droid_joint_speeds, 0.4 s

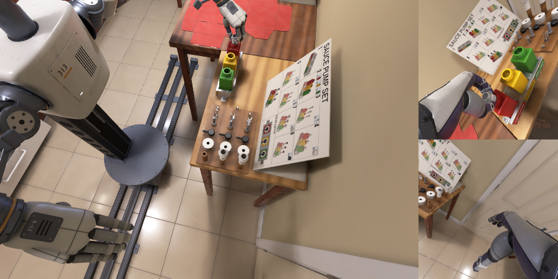R joints 17 112 12 114 105 -74 28, 430 -396 1193, 0 0 -100, 100 0 0, 96, tips 15 -12 123, 21 106 124, 4 106 125, -13 107 122, -28 104 102. L joints 55 73 -45 102 83 -61 -8, 568 376 988, 12 4 -99, -86 51 -9, 16, tips 15 -32 124, 24 -63 125, 6 -62 125, -10 -43 56, -22 -42 51. Torso joints 656. Base. Camera 656 -356 1626, -12 38 -92, 97 23 -3

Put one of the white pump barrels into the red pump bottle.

[0.00, 0.00, 0.00, 0.00, 0.00, 0.00, 0.00, 0.00, 0.000, 0.000, 0.000, 0.000, 0.000, 0.000, 0.000, 0.000, 0.000, 0.000, 0.000, 0.000, 0.000, 0.000, 0.000, 0.00, 0.00, 0.00, 0.00, 0.00, 0.00, 0.00, 0.79, -0.001, 0.041, 0.010, 0.002, -0.023, 0.004, 0.002, -0.028, 0.007, 0.000, 0.000, 0.000, 0.000, 0.000, 0.000, 0.000, 0.000, 0.000, 0.000]
